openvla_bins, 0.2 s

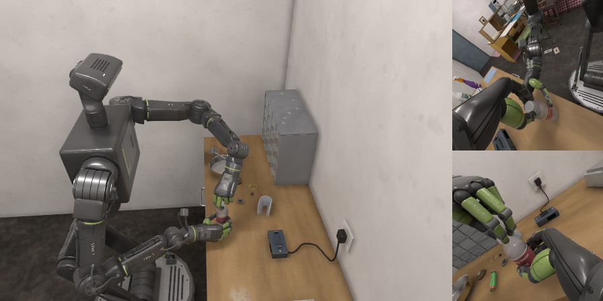R -19 274 1289, 37 -28 89, 92 24 -31, 40, tips 16 19 124, 22 75 125, 4 75 125, -12 72 121, -28 72 109. L -14 206 1246, 2 80 60, 47 -54 70, 20, tips 15 -28 124, 24 -63 125, 6 -64 125, -10 -43 56, -22 -42 51. Camera 1074, -1 -79 -61

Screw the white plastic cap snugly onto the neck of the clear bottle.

128 128 128 128 128 128 67 128 128 128 128 128 128 128 128 128 128 128 128 128 128 128 127 129 128 129 192 177 14 128 128 128 128 128 128 128 128 128 128 128 128 128 128 128
